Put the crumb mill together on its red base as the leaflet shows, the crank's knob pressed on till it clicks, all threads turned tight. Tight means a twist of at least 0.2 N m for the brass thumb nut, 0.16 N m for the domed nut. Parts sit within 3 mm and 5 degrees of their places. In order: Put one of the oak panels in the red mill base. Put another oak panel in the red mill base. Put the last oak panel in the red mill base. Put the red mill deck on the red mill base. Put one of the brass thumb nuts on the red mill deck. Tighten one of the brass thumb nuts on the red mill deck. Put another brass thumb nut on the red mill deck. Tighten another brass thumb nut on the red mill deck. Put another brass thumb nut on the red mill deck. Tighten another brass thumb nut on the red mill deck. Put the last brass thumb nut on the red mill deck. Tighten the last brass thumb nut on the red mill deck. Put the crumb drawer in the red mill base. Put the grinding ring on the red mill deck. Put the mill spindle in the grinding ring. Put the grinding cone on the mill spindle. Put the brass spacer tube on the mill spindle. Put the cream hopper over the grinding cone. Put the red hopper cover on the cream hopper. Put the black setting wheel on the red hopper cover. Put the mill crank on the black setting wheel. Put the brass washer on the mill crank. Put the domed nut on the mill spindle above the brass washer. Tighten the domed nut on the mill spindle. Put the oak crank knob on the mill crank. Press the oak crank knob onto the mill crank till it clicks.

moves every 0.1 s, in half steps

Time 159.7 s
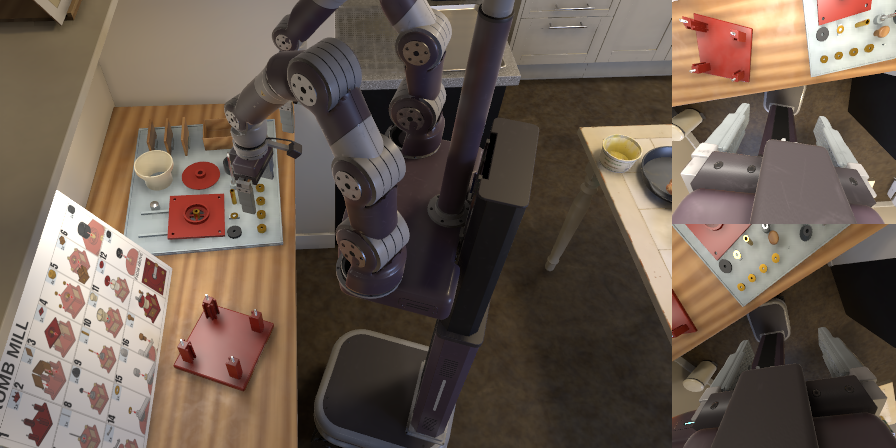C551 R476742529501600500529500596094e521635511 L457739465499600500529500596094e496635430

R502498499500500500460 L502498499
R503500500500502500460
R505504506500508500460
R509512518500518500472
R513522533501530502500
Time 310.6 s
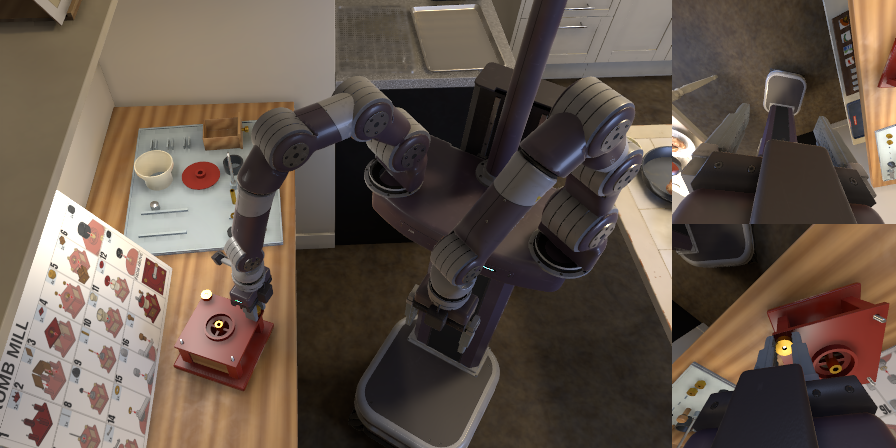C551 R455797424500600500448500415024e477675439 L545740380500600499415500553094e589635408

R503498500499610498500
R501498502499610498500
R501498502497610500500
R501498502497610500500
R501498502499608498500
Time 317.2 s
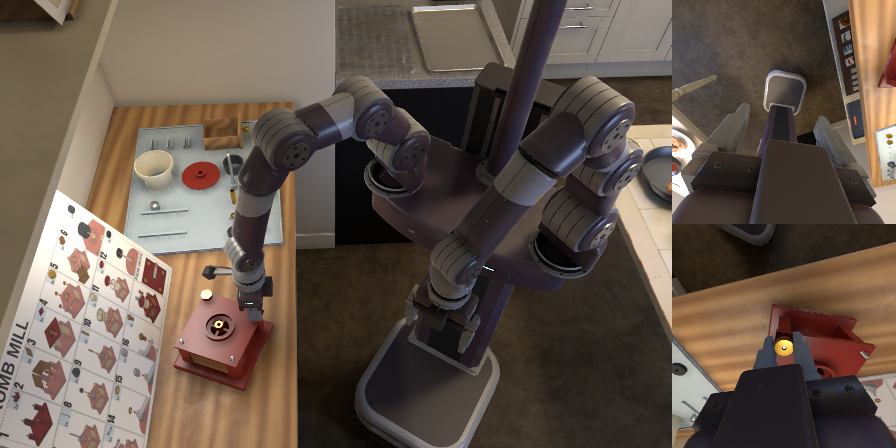C551 R455797424500600500503500400024e478675439 L545740380500600499415500553094e589635408

hold
R503498500498500501495
hold
R503498500500526500500
R503498500500568500500
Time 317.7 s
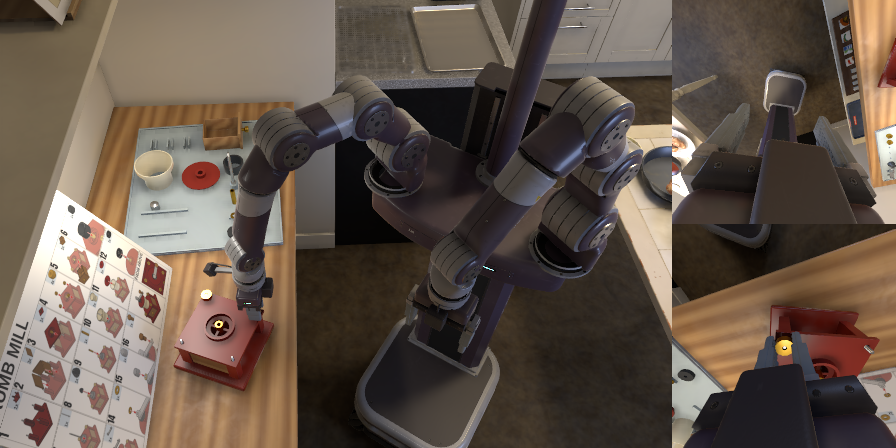C551 R455797424500600500487500401024e478675439 L545740380500600499415500553094e589635408

R502498499499596498500
R500498500499604498500
R501498502499604498500
R501498502500606500500
R501498502500606500500
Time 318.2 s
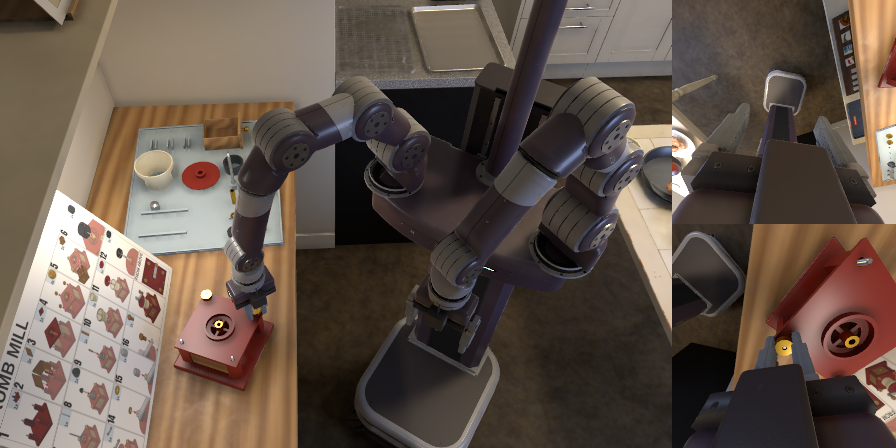C551 R455797424500600500414500448024e478675439 L545740379500600499415500553094e589635408

R501498502497606500500
R501498502497604500500
R501498502500606500500
R502498503500606500500
R502498503499606498500
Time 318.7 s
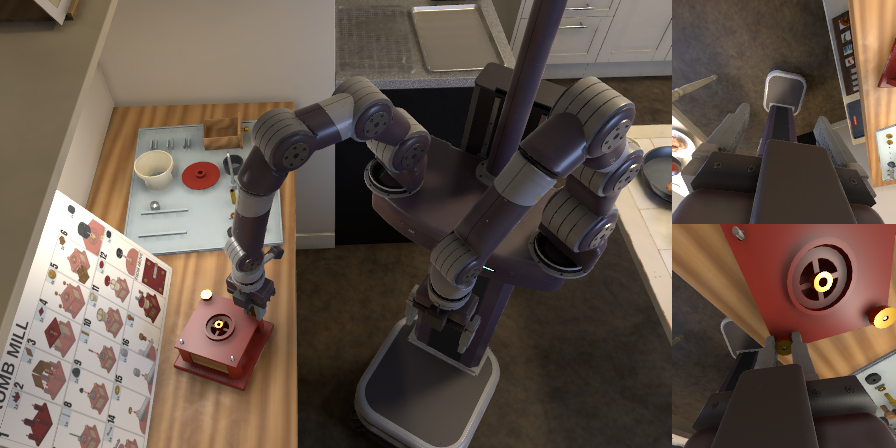C551 R454797424499600500417500555024e477675439 L545740379500600499415500553094e589635408

R502498503499606498500
R502498503499604498500
R502498503497606500500
R504498502497608500500
R505498504499608498500
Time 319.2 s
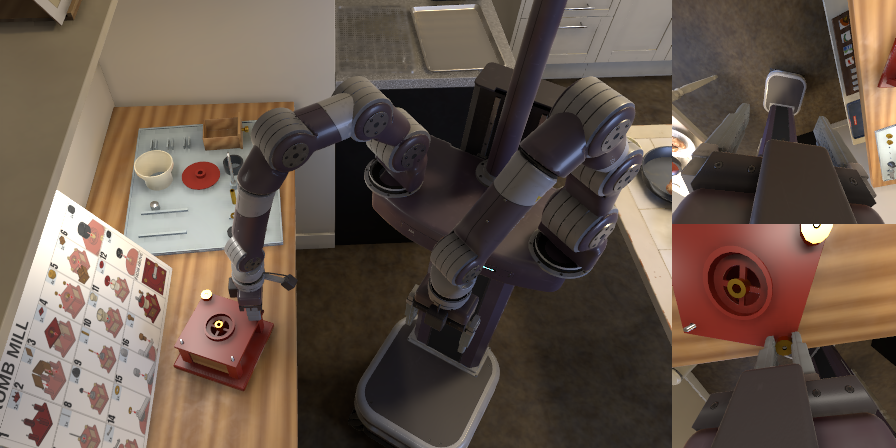C551 R454797424499600500503500600024e477675439 L545740380500600499415500553094e589635408

R504498502499606498500
R504498502497608500500
R504498502497608500500
R504498502499608498495
R504498502499608498500
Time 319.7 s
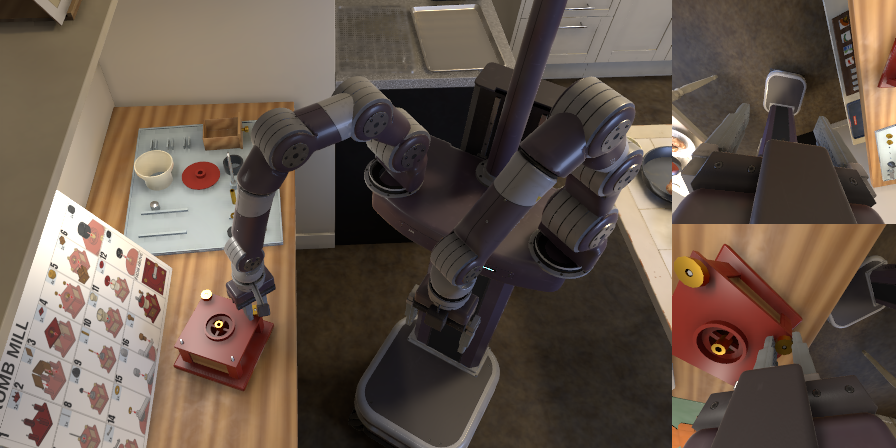C551 R454797424500600500587500550024e477675439 L545740380500600499415500553094e589635408

R504498502498582501500
R504498502500540500500
R504498502500510500500
hold
hold
R504498502500500500505
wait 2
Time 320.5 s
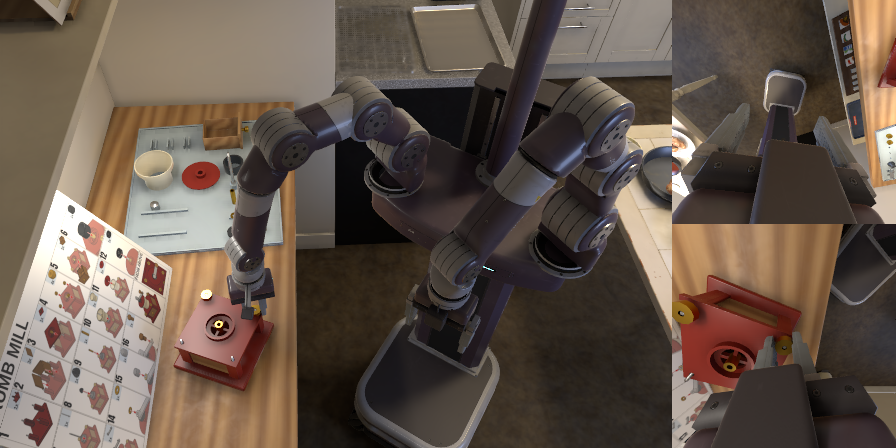C551 R454797424500600500597500524025e477675439 L545740380500600499415500553094e589635408

R504498502500500500515
hold
hold
hold
R502496499
R502490499
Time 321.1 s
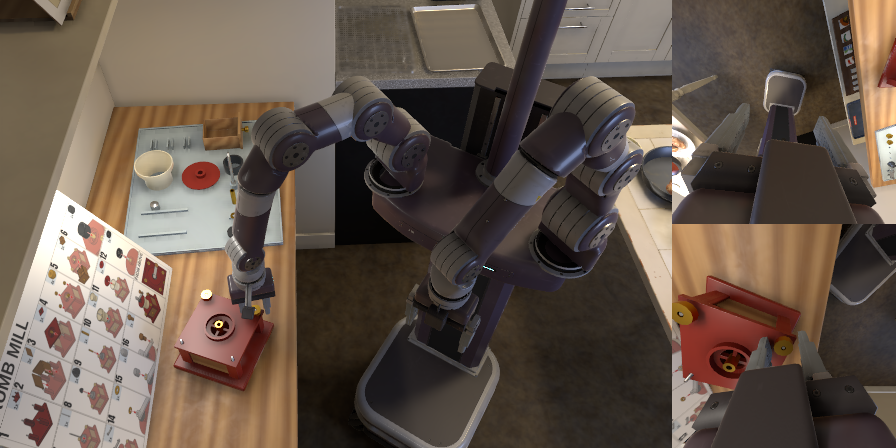C551 R455797425500600500597500524040e477675439 L545740380500600499415500553094e589635408

R501478504
R498464514
R488464537500498500500
R474478568
R460496592500498500500
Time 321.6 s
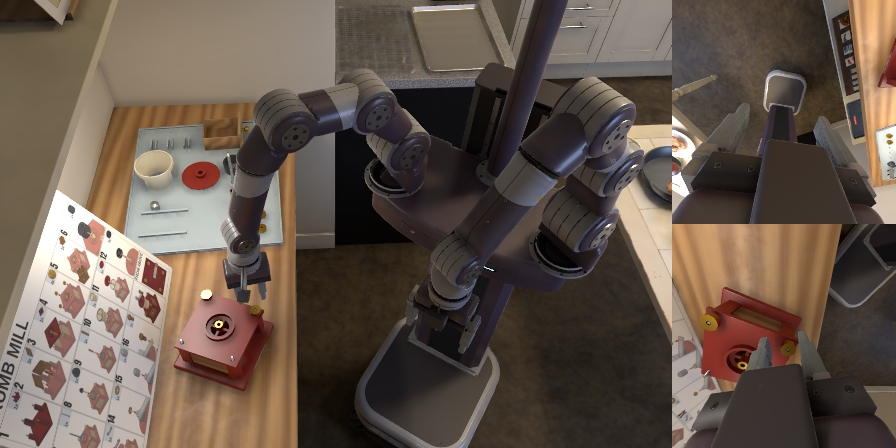C551 R451790433500600500597500525040e477669446 L546740379500600500415500553094e589635408

R452508605
R455514611501496502500
R461514613501494502500
R469514617503494500500
R476514620504494502500
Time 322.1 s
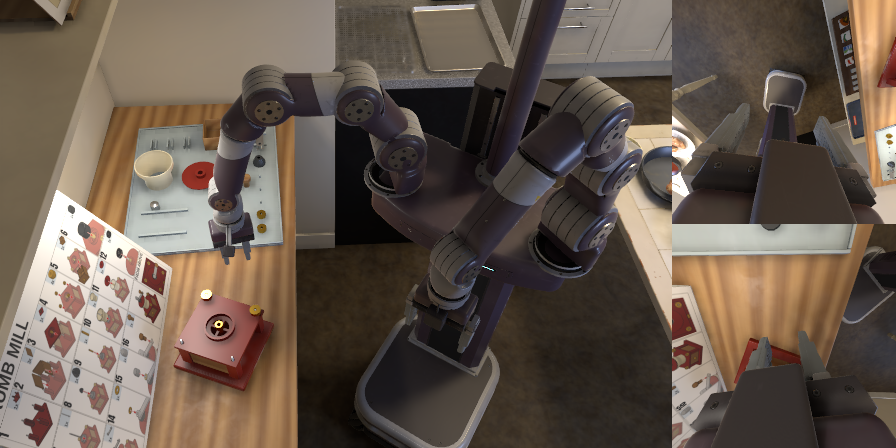C551 R441793459500600499596500528040e469673467 L545740380500600500415500553094e589635408

R483514622502492503500
R490514624501490502500
R497514624503488500500
R504514623503488500500
R513514621503488500500
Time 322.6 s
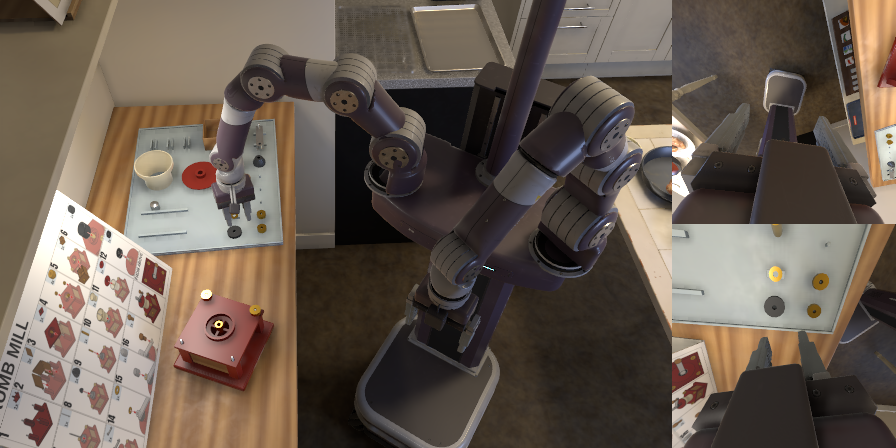C551 R437798496500600498592501538040e467678490 L545740380500600500415500553094e589635408

R520516621503488500500
R529516622503488500500
R536514619503488500500
R544514615503488500500
R549514612503488500500
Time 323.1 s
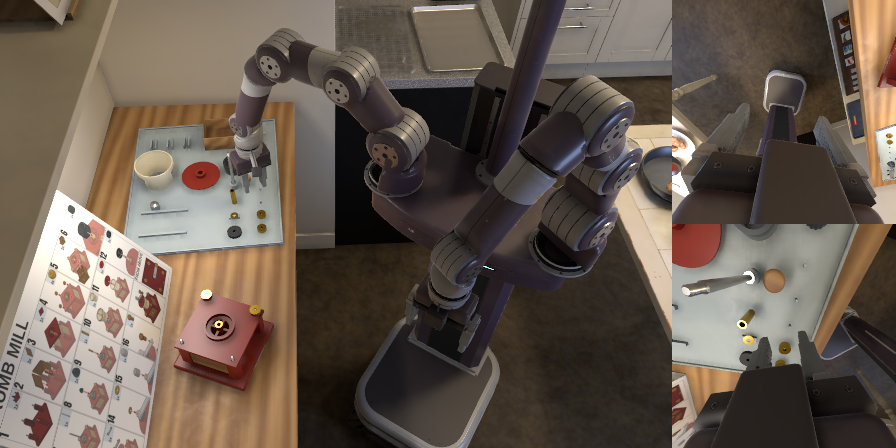C551 R446803528500600498588501548040e473683511 L545740380500600499415500553094e589635408

R556514608503490500500
R562514606504490499500
R566514601504490499500
R568514591503492500500
R562512576503494500500
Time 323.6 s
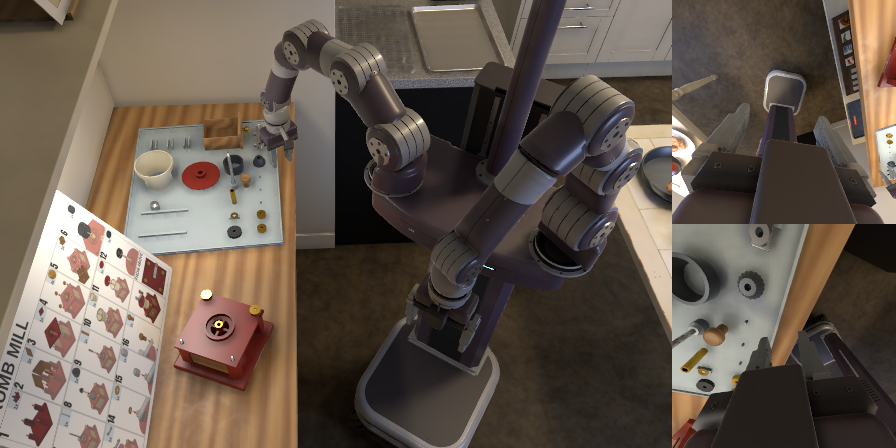C551 R462807556499600499583501556040e486689529 L546739380500600499415500553094e589635408

R548510562502494499500
R532506544502494499500
R520502525
R510500510
R505500504
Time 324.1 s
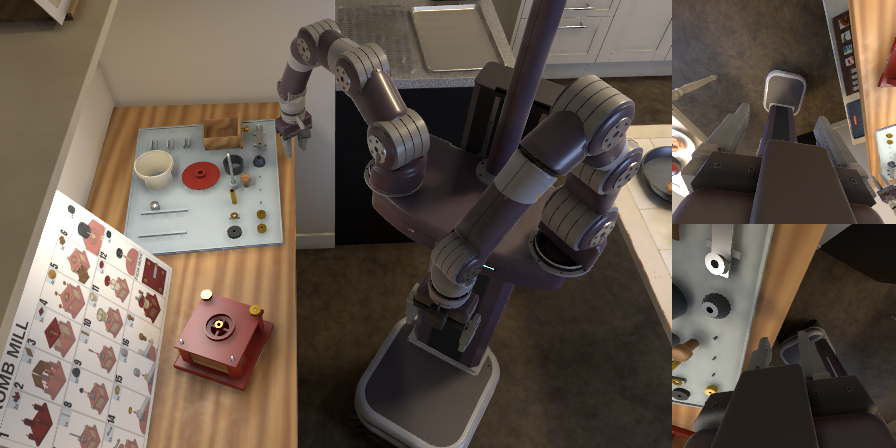C551 R470809567499600499580501559040e491693535 L546739380500600499415500553094e589635408

hold
hold
hold
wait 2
R499498496
hold
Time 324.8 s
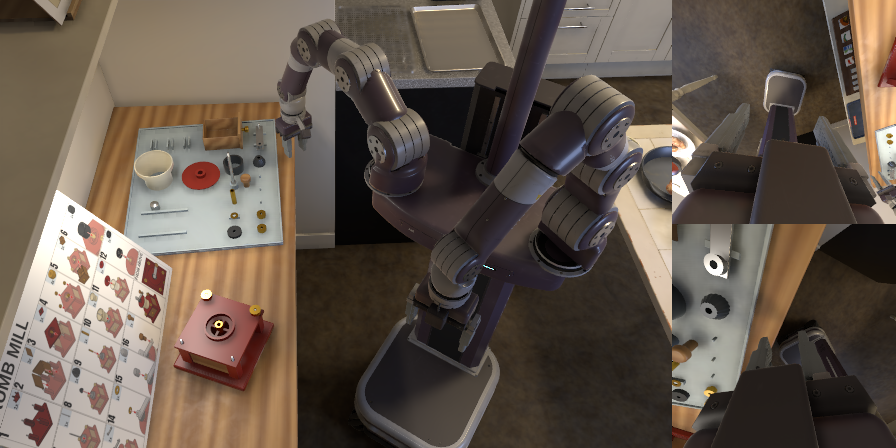C551 R470809567500600499581501559040e491693535 L546739380500600499415500553094e589635408

hold
hold
B502501505
B509505518
B518510536
B524514550
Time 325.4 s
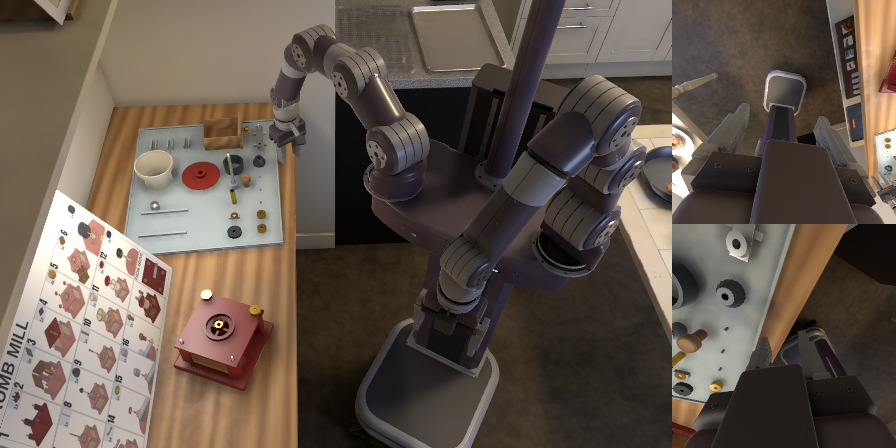C551 R464810557500600499577501564040e487693525 L550739375500600499412500548094e591635404

B528516558
B528516559
B525514551
B519510538
B510505521
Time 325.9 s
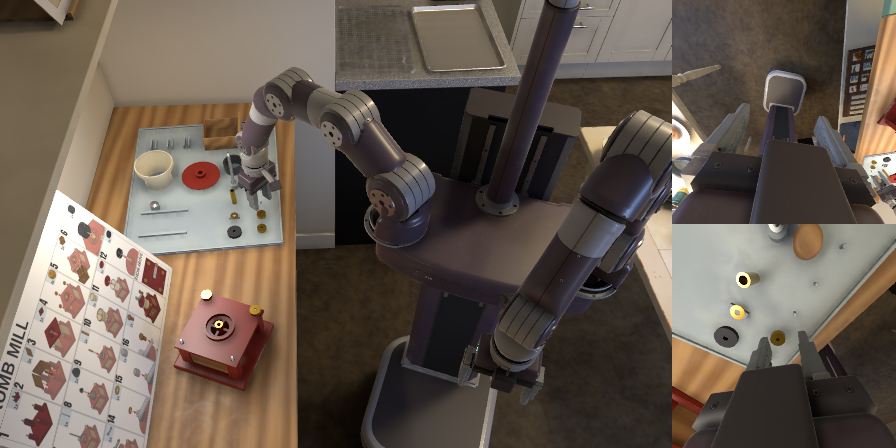C551 R448809514500600500563500578040e476693490 L568740352500600500404500530094e603635392

hold
hold
hold
hold
hold
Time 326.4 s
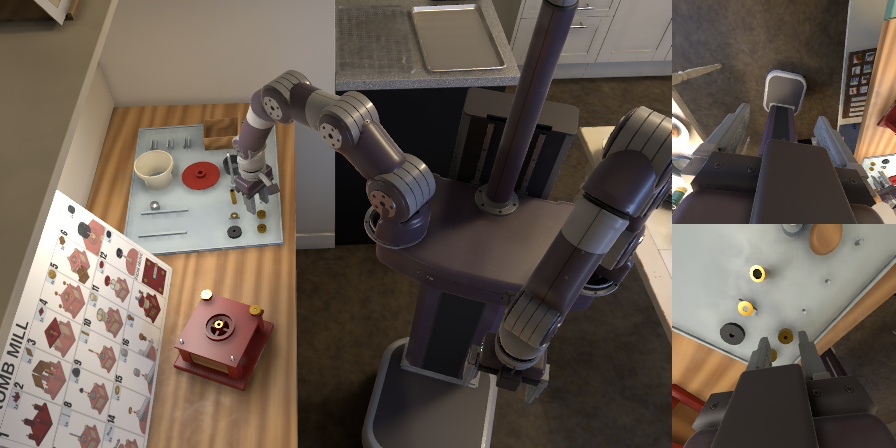C551 R447809513500600499562501578040e476693488 L569739353500600499404500528094e603635392

hold
hold
hold
hold
hold
